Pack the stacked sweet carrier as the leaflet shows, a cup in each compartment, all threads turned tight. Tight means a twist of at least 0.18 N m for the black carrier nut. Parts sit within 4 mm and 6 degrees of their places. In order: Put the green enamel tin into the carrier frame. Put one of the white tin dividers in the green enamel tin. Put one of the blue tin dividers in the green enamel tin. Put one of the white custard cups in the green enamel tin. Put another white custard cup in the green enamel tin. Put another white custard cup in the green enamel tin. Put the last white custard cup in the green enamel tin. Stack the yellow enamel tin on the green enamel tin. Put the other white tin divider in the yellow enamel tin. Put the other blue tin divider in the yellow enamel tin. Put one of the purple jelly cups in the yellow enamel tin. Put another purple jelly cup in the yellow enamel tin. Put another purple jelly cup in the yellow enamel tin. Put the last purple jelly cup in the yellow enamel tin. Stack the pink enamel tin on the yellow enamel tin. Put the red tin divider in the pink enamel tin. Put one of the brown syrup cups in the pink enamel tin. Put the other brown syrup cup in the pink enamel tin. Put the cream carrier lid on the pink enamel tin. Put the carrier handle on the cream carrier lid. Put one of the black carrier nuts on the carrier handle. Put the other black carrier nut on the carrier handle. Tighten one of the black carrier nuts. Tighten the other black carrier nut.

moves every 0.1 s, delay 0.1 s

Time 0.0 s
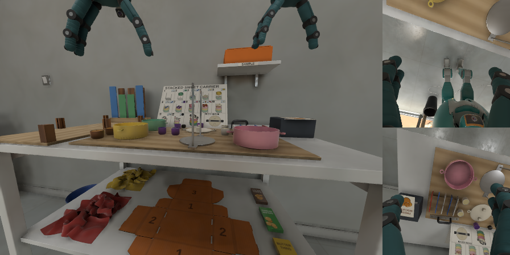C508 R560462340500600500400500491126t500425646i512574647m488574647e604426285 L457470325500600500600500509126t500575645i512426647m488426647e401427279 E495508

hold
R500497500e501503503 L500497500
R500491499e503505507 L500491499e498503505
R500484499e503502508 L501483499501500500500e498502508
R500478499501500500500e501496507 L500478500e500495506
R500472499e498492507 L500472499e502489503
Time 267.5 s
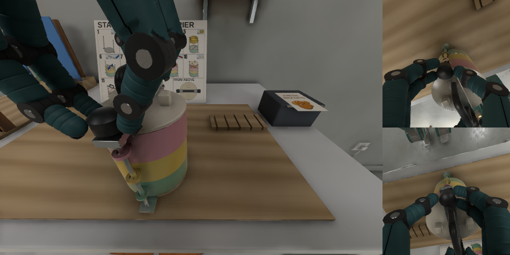C536 R483511272500600500400500496023t500480645i512518646m488521647e555447288 L483509308500600500596500470021t500520645i512482646m488480646e413456284 E500537

R501500501500440499500i500502500e500504501 L499499501500441500500t500501500i500499500
R500500501500445499500 L499499501500445500500i500498501
R499499501500466500500 L499499500500465500500t500501500
R500500500500487500500i500501501 L500501500500487500500t500501500
hold
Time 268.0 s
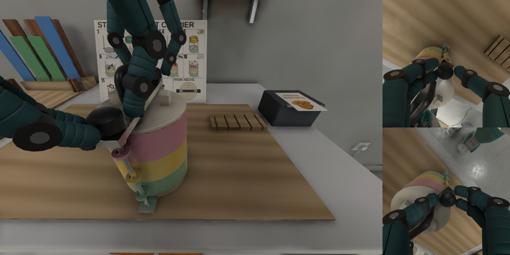C536 R483511272500600500437500423025t500479645i512520646m488521647e555449288 L483509308500600500585500552023t500520645i512481646m488480646e413454284 E500537

R500500500 Li500499500
R500500500500498500500t500504500i500496500m500495500 L500500500500498500500t500497500i500504500m500504500
R500500500500487500500t500503499i500497499m500497499 L500500500500487500500i500503499m500503499
R500500501500481500500t500512496i500490497m500490497 L499500500500480500500t500489496i500509497m500509497
R500500500500507500500t500513495i500489496m500489496 L500500500500506500500t500482492i500514494m500515494
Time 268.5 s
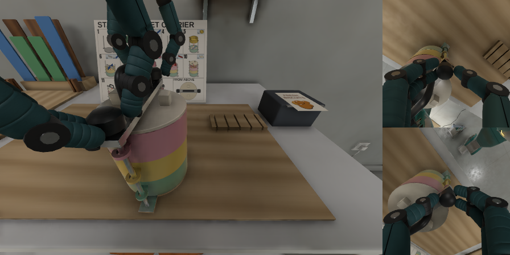C536 R483511272500600500449500414020t500481645i512518646m488519647e555450289 L483509308500600500577500564019t500519645i512483646m488481646e413454284 E500537

R500500499500540500500t500507497i500495498m500493497 L501500500500540500500t500488495i500508497m500511496
R500500498500556500500t500507497m500491497e500491499 L501499499500557500500t500490497i500505499m500509498
R500500499500559500500i500497499 L501499499500559500500i500505499
R499500499500559500500t500509497i500495499m500490497 L501499499500559500500
R499499499500559500500 L501499499500560499500t500491496
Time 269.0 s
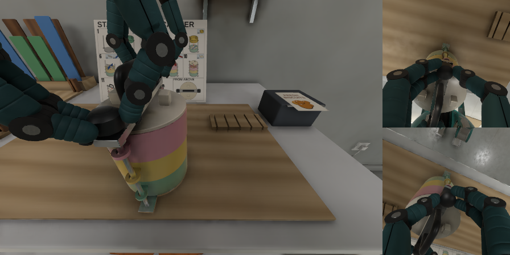C536 R483511272500600500403500476017t500483644i512515645m488518646e555447288 L483509308499600500600501490015t500517645i512486645m488482646e413456284 E500537

R499499499500560500500t500510497i500494498e499490498 L501500499500560499500t500492497i500505499
R499500499500556500500 L500500499500555500500i500504499m500508497
R500500500500535500500 L500500499500534500500t500494498i500503499m500507498
Rt500508497i500496498 L500500499500513500500m500506498
Ri500496499m500491498 Lt500495498i500502499
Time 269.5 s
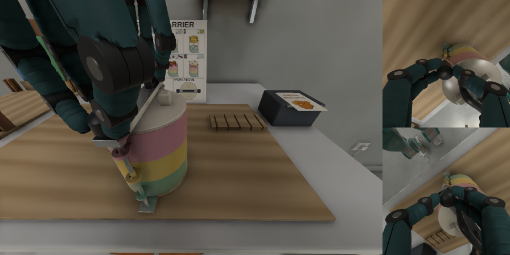C536 R483511271500600500418500558016t500484645i512514645m488519646e554444288 L483509308500600500558500419016t500517645i512486645m488482646e413457284 E500537

R500500500500500500500t500507498 Lm500505498
Rt500506498i500497499m500492498
R500500500500503500500t500505498m500494498 L500500500500502500500t500496499i500502500m500504499
R500500500500517500500t500502499i500499499m500498499 L500500500500517500500t500499500i500501500m500502500
R500500499500526500500t500499500i500501500m500501500 L500500500500526500500t500501500i500499500m500499500
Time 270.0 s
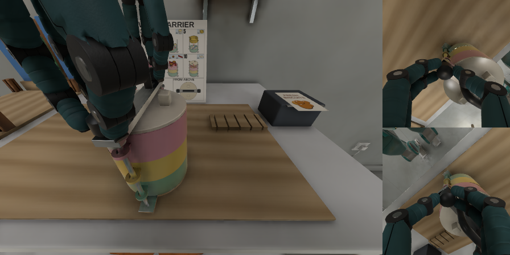C536 R483511271500600500426500567017t500483645i512515645m488519647e554443287 L483509307500600500547500412017t500517645i512485646m488482647e413457284 E500537

R501500500500500500500t500498500i500502500m500502500 L500500500500500500500t500502500i500498500m500498500
R501500501500466500500t500498500i500503500m500502500e502503501 L500500500500466500500t500502500i500497500m500498500
R501500501500450500500i500502500 L501500500500450500500m500498500
R501500501500447500500m500500499 L500500500500447500500m500499500
R501500502500447500500m500499500 L500500500500446500500e500494499
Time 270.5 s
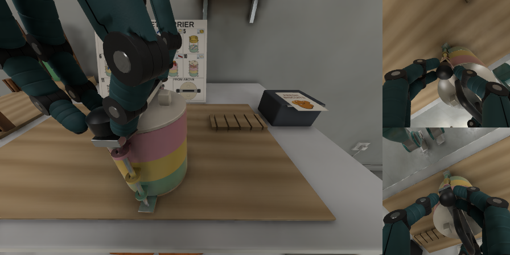C536 R483511272500600500405500531022t500481645i512518646m488521647e555444288 L483509308500600500579500439022t500520645i512482646m488479647e413457284 E500537

R501500502500446500500t500499500i500501500 L500499501500446500500
R500499501500446500500t500498500 L500499501500447500500
R500500501501447500500i500501500e499504501 L500501500500447500500
R499500501501447500500t500499500 L500500501500447500500
R499500501500450500500m500501500 L499500501500450500500
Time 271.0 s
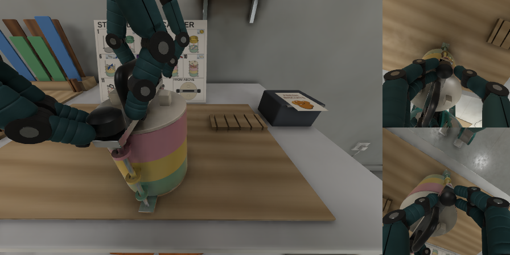C536 R483511272500600500423500436024t500479645i512519646m488520647e555449288 L483509308500600500594500534022t500520645i512481646m488479647e413455284 E500537

R500500501500469500500 L499500501500468500500
R500500500500489500500i500501501 L500500500i500501499
hold
hold
Rt500503501i500496500m500496500 Lt500496500i500498501m500504500
Rt500504501i500495500m500495500 Lm500505500
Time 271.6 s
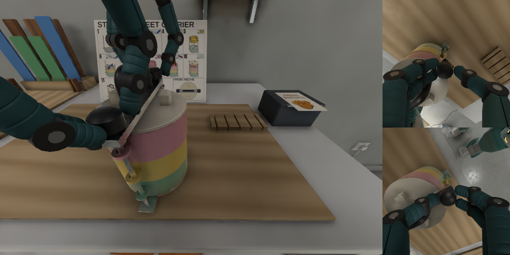C536 R483511273500600500452500412025t500479645i512521647m488521647e555450289 L483509308500600500574500567022t500520645i512481645m488479647e413454284 E500537

R500500500500502500500i500495500m500495500 L500500500500502500500t500496500i500498501m500505500
R500500500500505500500t500505500i500500499m500495500 L500500500500505500500t500501500m500502500
R501500500500515500500t500506497i500495498m500496498 L500500499500515500500t500492497i500506499m500506498
R501500500500526500500t500516493i500488495m500488495 L500500499500526500500t500483493i500513496m500513495
R501500500500532500500t500524488i500480493m500481492 L500500500500532500500t500476488i500518493m500518492
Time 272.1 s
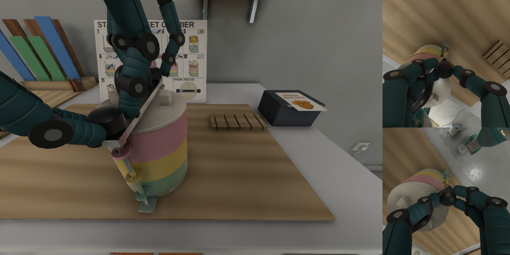C536 R483511273500600500438500421018t500483646i512518646m488518647e555450289 L483509308500600500584500554017t500517645i512481646m488483647e413455284 E500537

R500500499500534500500t500524487i500480492m500479491e499493499 L500500499500534500500t500480491i500514495m500515494
R500499499500535500500t500524487i500480492m500479491 L500499499500535500500t500482492i500512496m500514495
R500499500500536500500t500522489i500483493m500480492 L500499499500535500500
R500499500500536500500t500516493i500487495m500485494 L500499499500535500500t500481491i500513495m500515494
R500499500500535500500t500517492i500486495m500484494 L500499499500536499500t500482492m500514495
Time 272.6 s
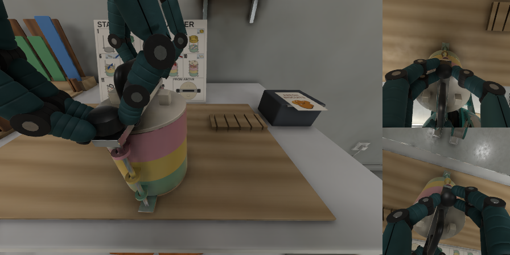C536 R483511272500600500403500475015t500484645i512516646m488517646e555448288 L483509307499600500600501492014t500515645i512483646m488484646e413456284 E500537

R500499500500535500500t500520491i500484494m500481493 L499499499500536499500
R500500500500536500500t500523488i500482492m500480491 L499499499500535500500
R500500500500536500500t500524488i500481492m500479491e499492498 L500499500500535500500
R500499500500535500500 L500499500500535500500t500480491i500514495m500516494
R500499500500535500500 L499499500500535500500t500483492i500512496m500514495
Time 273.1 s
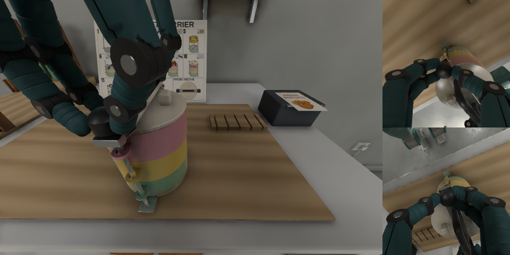C536 R483511272500600500408500540015t500484645i512516646m488517646e555445288 L483509307500600500573500432014t500515645i512483646m488484646e413457284 E500537

R500500500499533500500 L499500500500533500500
R501499500499521500500t500521489i500484493m500481492 L500499500500521500500m500513495
R501499500t500522489i500483493m500480492 L500499500
Rt500523488i500482493m500479491 Lt500483493
Rt500524488 Lt500482492m500514495
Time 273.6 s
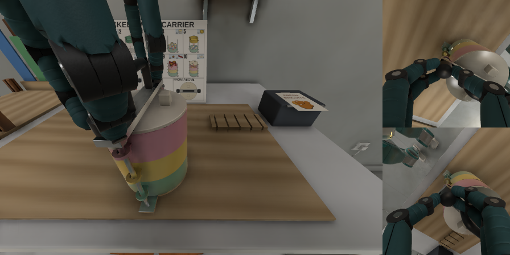C536 R483511271500600499430500571015t500484645i512515646m488517646e555444287 L483509307500600500542500409014t500515645i512483646m488484646e413458284 E500537

Lt500480491i500514495m500516494
Lt500478489i500516494m500518493
Lt500477488i500517493m500518492
Lt500482492i500512496m500514495
Lt500484493i500510496m500512495
hold
Lt500485493
hold
Rt500512495i500491497m500489496 Lt500492497i500505498m500506498
Rt500501500i500499500m500499500 Lt500499500i500500501m500500501
Rt500498500i500501500m500501500 Lt500501500i500499500m500499500
R500500500500499499500t500497500i500503500m500502500 L501499500500499500500t500503500i500497500m500497500
R501500500500488500500m500502500 L501500500500488500500t500503499i500497499m500497499
R501500501500470500500i500502500 L501500501500469500500
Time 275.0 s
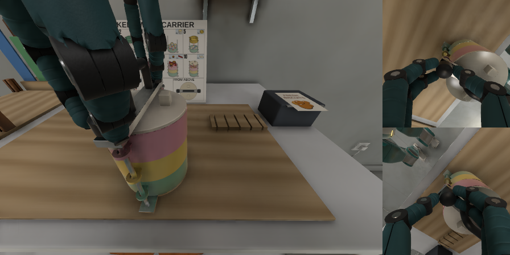C536 R483511272500600499425500566021t500481645i512519647m488520647e555444288 L483509307500600500549500413020t500518645i512480646m488481647e413457284 E500537

R501500501500457500500t500499500e500504501 L501500501500457500500e500495500
R500500501500452500500 L501500501500452500500t500501500i500501500m500499500
R500500501501451500500 L500499500500451500500
R500500501501450500500t500499500 L500500501500451500500
R500500501500450500500i500501500 L500500501500450500500t500501500
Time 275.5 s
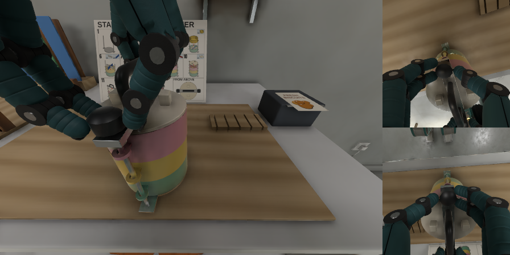C536 R483511272500600500401500484023t500480645i512520647m488521647e555447288 L483509308500600500598500482023t500520645i512480646m488480646e413456284 E500537

R499500501500451500500t500498500 L500500501500450500500
R499500501500451500500t500499500e499503500 L500499501500451500500t500502500
R499499500500450500500t500499500 L500499501500451500500t500501501i500499501
R499499500500461500500 L499500501500461500500t500501501
R500500500500481500500 L499501500500481500500
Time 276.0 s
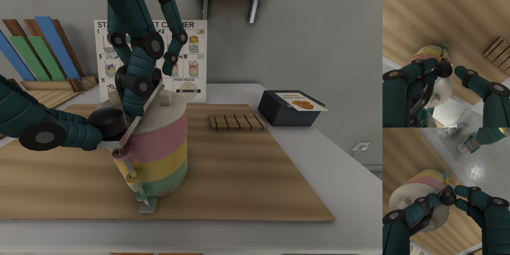C536 R483511272500600500449500414025t500478645i512521647m488521647e555450289 L483509308500600500577500564025t500522645i512479646m488480646e413455284 E500537

L500500500
R500500500
hold
Rt500504500i500495500m500495500 Lt500494500i500505500m500504500
hold
R500500500500501500500t500504500i500495500m500494500 L500500500500501500500t500494500i500505500m500504500
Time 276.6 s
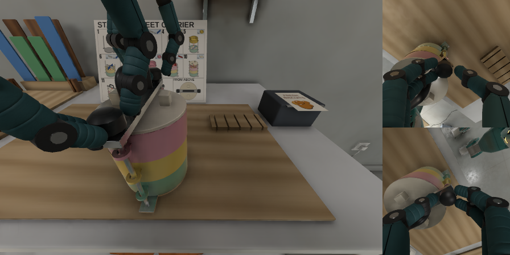C536 R483511273500600500452500412022t500480645i512519647m488519647e555450289 L483509308500600500574500567021t500519646i512480647m488481646e413455284 E500537

R500500500500503500500t500504501i500500499m500494500 L500500500500502500500t500496498i500504499m500503499
R500500501500510500500t500505498i500495498m500495498 L500500500500510500500t500486493i500511495m500510496
R501500500500521500500t500515493i500487495m500488495 L500500500500521500500t500477488i500519492m500517493
R501500500500530500500t500517492i500485495m500486494 L501500500500530500500t500475487i500520491m500518492
R501500500500534500500t500517492m500485494 L501499499501534500500t500475487i500521491m500518492
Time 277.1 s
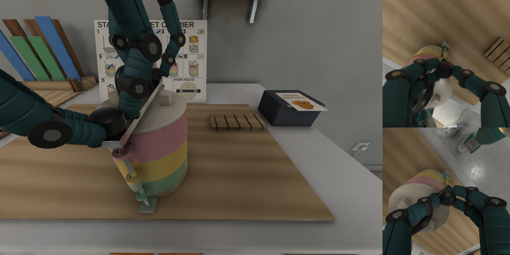C536 R483511272500600500434500425017t500483645i512517646m488517647e555450289 L483509308500600500587500549015t500516645i512482646m488484646e413455284 E500537

R501500499500535500500t500520490i500483493m500482492e499493499 L500499499501535500500m500518493
R501500499500535499500t500523488i500481492m500480491 L500499500500535500500i500521491
R500500499500535500500t500524488i500480492m500479491 L500499500500535500500
R500500499500536500500m500478490 L500499499500535499500
R501499500500536500500t500524488i500483493 L500499499500535500500
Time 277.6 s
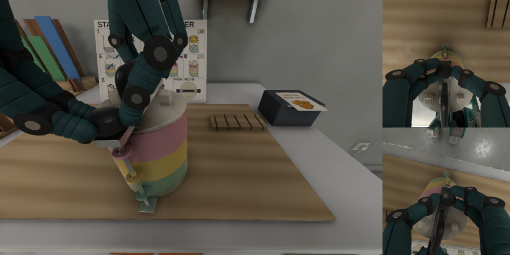C536 R483511272500600500402500481015t500484645i512514646m488517647e555447288 L483509308500600500599500485014t500515644i512483646m488484645e413456284 E500537

R501499500500536500500 L500499500500536500500
R501499500500530500500 L500499500500531500500
R500499500500521500500 L500499500500521500500
R500499500500515500500e499494499 L500499500500514500500
R501499500500513500500t500522489i500485494m500479491 L500499500500512500500
